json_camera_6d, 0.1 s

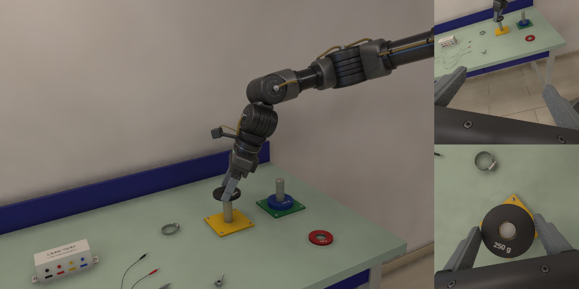R 24 120 1080, -38 86 34, 3 -36 93, 74. L 324 151 436, -35 12 93, 91 27 31, 110. Camera 599, -7 -93 -35
{"right": {"position": [0.024, 0.120, 1.080], "rotation": [-0.924, -0.366, -0.108, 0.032, -0.357, 0.934], "gripper": 0.074}, "left": {"position": [0.324, 0.151, 0.436], "rotation": [0.210, -0.956, 0.205, 0.913, 0.267, 0.309], "gripper": 0.110}}

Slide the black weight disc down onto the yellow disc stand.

{"right": {"position": [0.025, 0.131, 1.084], "rotation": [-0.924, -0.367, -0.108, 0.033, -0.357, 0.934], "gripper": 0.065}, "left": {"position": [0.325, 0.151, 0.436], "rotation": [0.210, -0.956, 0.205, 0.913, 0.267, 0.309], "gripper": 0.110}}
